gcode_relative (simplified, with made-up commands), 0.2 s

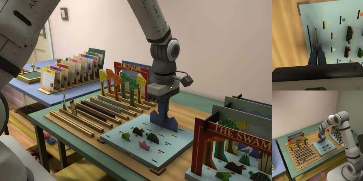R 577 9 65, 1 1 -100, -100 -3 -1, 2. Base. Camera 21 -421 411, 67 66 -34, 70 -71 -1

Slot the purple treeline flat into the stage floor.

G91 G1 X-0.8 Y0.2 Z0.1 A-0.4 B0.0 C0.0 S16.5
